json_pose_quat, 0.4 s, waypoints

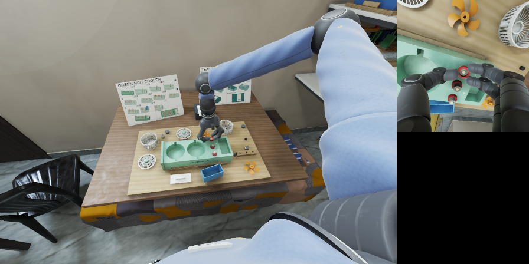R 667 -276 907, -4 -11 -99, 8 -99 11, 16, tips 0 -20 158, 15 18 160, -15 18 160. Base. Head -18 47. Camera 133 -31 1591, 65 -20 -73, -30 -95 0
{"arm": {"position": [0.667, -0.276, 0.907], "rotation": [0.057, 0.997, 0.040, -0.022], "gripper": 0.016, "thumb": [0.000, -0.020, 0.158], "index": [0.015, 0.018, 0.160], "middle": [-0.015, 0.018, 0.160]}, "base": [0.000, 0.000, 0.000], "head": [-0.307, 0.815]}

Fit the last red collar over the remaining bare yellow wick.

{"arm": {"position": [0.667, -0.276, 0.898], "gripper": 0.001, "thumb": [0.000, -0.018, 0.157], "index": [0.015, 0.016, 0.159], "middle": [-0.015, 0.017, 0.159]}}
